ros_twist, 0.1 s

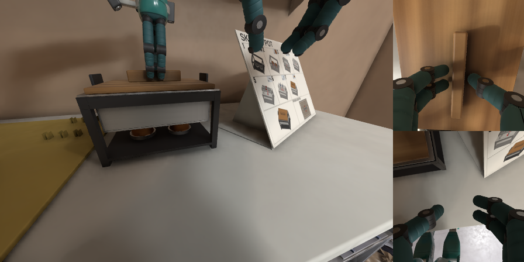R 375 -160 216, 20 0 -98, 0 -100 0, 40, tips 0 -29 145, 12 28 147, -12 28 147. L 541 15 173, -3 9 -100, 99 11 -2, 25, tips 0 22 145, 12 -21 146, -12 -21 146. Base. Camera 191 -17 181, 89 -17 -43, -19 -98 0

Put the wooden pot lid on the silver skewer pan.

right_twist: {linear: {x: 0.000, y: 0.000, z: 0.000}, angular: {x: 0.00, y: 0.00, z: 0.00}}
right_gripper: {position: 0.040}
right_thumb: {thumb_x: 0.000, thumb_y: 0.000, thumb_z: 0.000}
right_index: {index_x: 0.000, index_y: 0.000, index_z: 0.000}
right_middle: {middle_x: 0.000, middle_y: 0.000, middle_z: 0.000}
left_twist: {linear: {x: -0.010, y: 0.002, z: 0.102}, angular: {x: 0.00, y: 0.00, z: 0.00}}
left_gripper: {position: 0.028}
left_thumb: {thumb_x: 0.000, thumb_y: 0.040, thumb_z: 0.001}
left_index: {index_x: 0.000, index_y: -0.029, index_z: 0.000}
left_middle: {middle_x: 0.000, middle_y: -0.035, middle_z: 0.000}
cmd_vel: {linear: {x: 0.000, y: 0.000}, angular: {z: 0.00}}
